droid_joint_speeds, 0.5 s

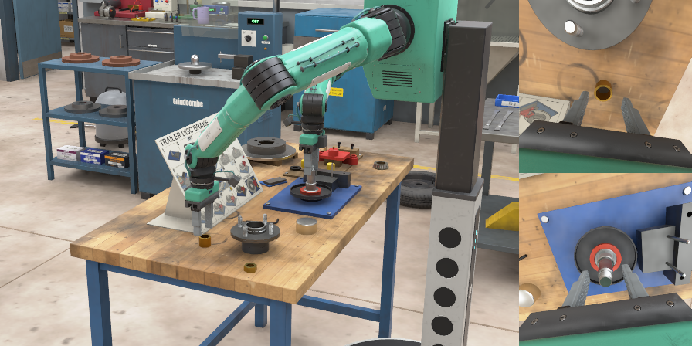R joints 60 17 -105 114 54 -82 104, 337 12 107, 0 0 -100, -1 -100 0, 53. L joints 66 66 -107 92 76 -52 32, 485 473 51, 0 0 -100, 1 100 0, 54. Torso joints 878. Base. Camera -407 2125 806, 38 -87 -30, -92 -40 0

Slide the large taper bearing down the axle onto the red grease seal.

[0.10, 0.25, 0.04, 0.35, 0.06, -0.08, 0.04, 0.52, 0.00, 0.00, 0.00, 0.01, -0.01, -0.01, 0.01, 0.51, -0.002, 0.000, 0.000, 0.000]
